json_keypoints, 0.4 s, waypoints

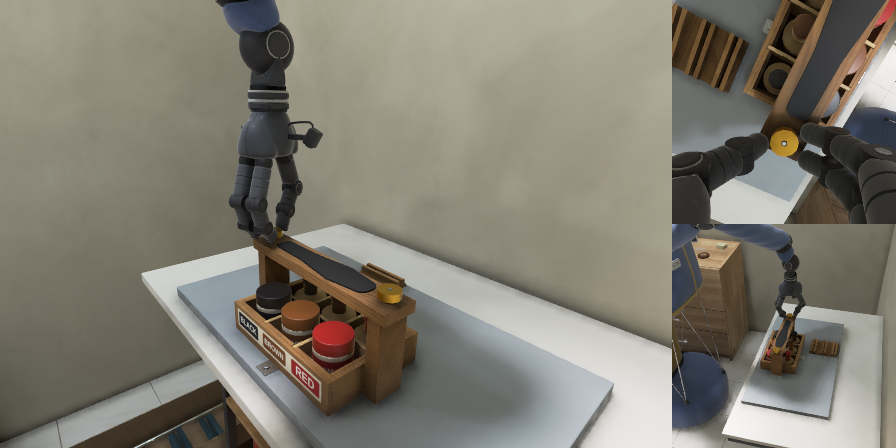R 723 -35 180, 0 -1 -100, -90 -44 0, 30, tips 0 -27 177, 15 26 178, -15 26 178. Base. Camera 445 -565 376, 58 75 -31, 80 -60 3
{"arm": {"points": [723.2, -34.5, 300.1, 746.1, -24.1, 180.1, 700.8, -46.2, 180.1], "thumb": [0.0, -27.2, 176.7], "index": [15.2, 25.7, 177.9], "middle": [-15.2, 25.6, 177.7]}, "base": [0.0, 0.0, 0.000]}

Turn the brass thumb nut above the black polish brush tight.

{"arm": {"points": [722.4, -34.6, 300.2, 730.2, -10.8, 180.2, 715.5, -59.2, 180.2], "thumb": [0.0, -27.1, 176.7], "index": [15.2, 25.2, 177.8], "middle": [-15.2, 25.7, 177.7]}}
